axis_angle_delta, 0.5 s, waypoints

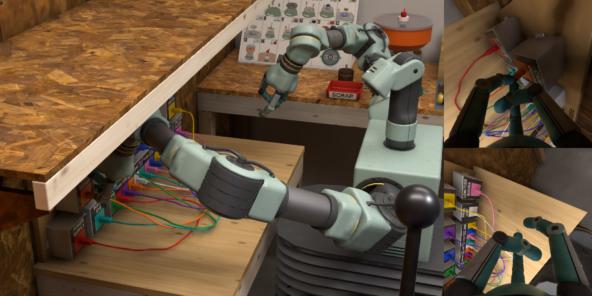R 410 -317 135, 49 -9 -87, -85 15 -50, 29, tips 0 28 102, 17 10 146, -17 10 146. L 634 261 139, 54 -14 -83, 84 11 53, 22, tips 0 -28 102, 7 -13 145, -7 -13 145. Base. Camera -32 1433 846, 28 -86 -42, -95 -30 -1

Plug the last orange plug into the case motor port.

right position: 0.2 0.0 -0.1; rotation: 0.10 0.99 0.02 0.1; gripper: 2.9; thumb: 0.0 0.0 -0.1; index: 0.1 0.0 -0.1; middle: -0.1 0.0 0.0
left position: -0.8 0.0 -0.4; rotation: 0.21 -0.97 0.07 0.9; gripper: 0.0; thumb: 0.0 0.0 -0.1; index: -1.2 1.3 -0.8; middle: 0.9 0.9 -0.5
base: 0.0 0.0 -0.1
